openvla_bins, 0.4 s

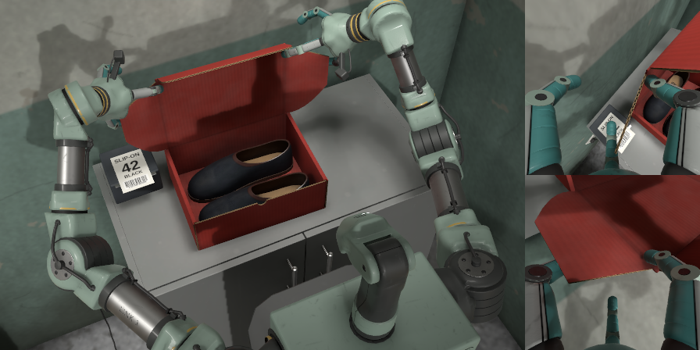R 91 -292 1497, -68 8 73, -63 -57 -52, 100, tips 0 -58 147, 50 29 147, -50 29 147. L -276 -176 1419, 28 -22 93, 95 -8 -30, 100, tips 0 59 147, 50 -29 147, -49 -31 147. Base. Camera 1302, -2 -62 -79

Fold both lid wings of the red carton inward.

130 141 127 93 141 173 180 128 128 128 128 128 128 128 128 128 135 140 128 112 131 73 180 128 129 127 128 128 128 127 129 127 128 128 128
